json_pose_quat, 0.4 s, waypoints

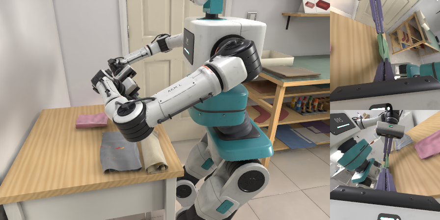R 348 -237 868, -42 85 -32, 73 11 -67, 2. L 314 -125 850, -50 -58 -64, -74 -11 67, 3. Base. Camera 292 841 1270, -7 -91 -41, -100 8 0
{"right": {"position": [0.348, -0.237, 0.868], "rotation": [0.576, -0.658, -0.475, -0.095], "gripper": 0.002}, "left": {"position": [0.314, -0.125, 0.850], "rotation": [0.420, 0.742, -0.520, -0.044], "gripper": 0.003}, "base": [0.000, 0.000, 0.000]}

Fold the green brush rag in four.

{"right": {"position": [0.390, -0.233, 0.872], "rotation": [0.573, -0.660, -0.477, -0.096], "gripper": 0.000}, "left": {"position": [0.355, -0.118, 0.853], "rotation": [0.418, 0.743, -0.521, -0.043], "gripper": 0.005}}
